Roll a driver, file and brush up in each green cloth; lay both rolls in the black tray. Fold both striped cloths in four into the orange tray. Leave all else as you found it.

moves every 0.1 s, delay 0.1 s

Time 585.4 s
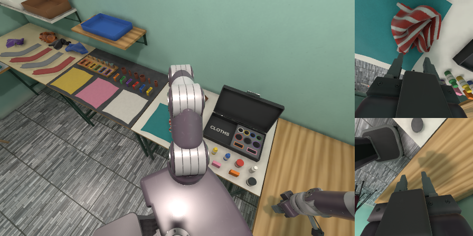C557 R610693260499600500591501542040e593570244 L505722382500600500599500485055e506599357 E566557

L527497509501486499500
L525497509501487499500
L516498504500492500500
L505499500
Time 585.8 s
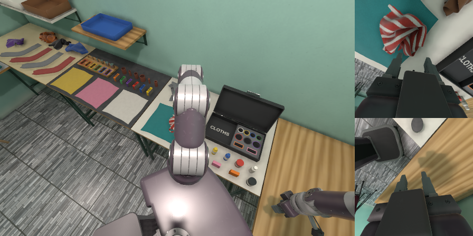C557 R610693260499600500591501542040e593570244 L515721385500600500600500503060e513599358 E566557

hold
hold
hold
hold
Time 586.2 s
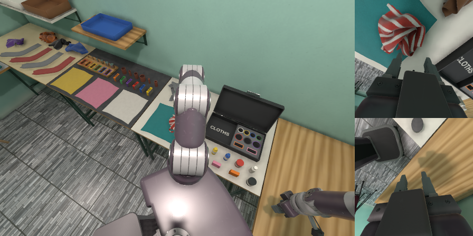C557 R610693260500600500591501542040e594570244 L515721385500600500600500503060e513600358 E566557

L493502500500506499497
L485505500500512499494
L482505500501514500500
L483505500501515500497
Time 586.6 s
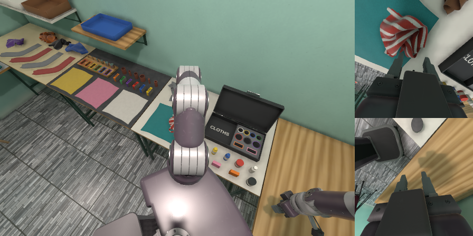C557 R610693260499600500591501542040e593570244 L510723386500600500599500488054e509601358 E566557

L483505499500515500500
L483505499500514500500
L484506500501514500500
L483506500501514500495
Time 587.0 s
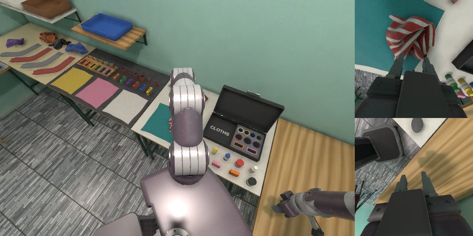C557 R610693260499600500591501542040e593570244 L503726386501600500594499466051e504604358 E566557

L483505499500514500500
L484505499500513500500
L490507500500508500500
L496510499
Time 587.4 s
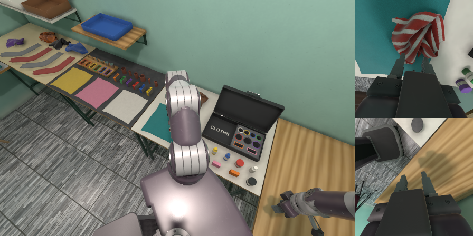C557 R610693260500600500591501542040e594570244 L497729386501600500586499450046e500608359 E566557

L498511499
L499511499501500501500
L499510499
L498510499
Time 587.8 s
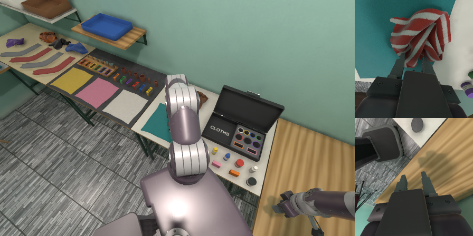C557 R610693260499600500591501542040e594570244 L496735386500600500586500449046e500613359 E566557

L498510499
L498509499
L499505499
L500501499
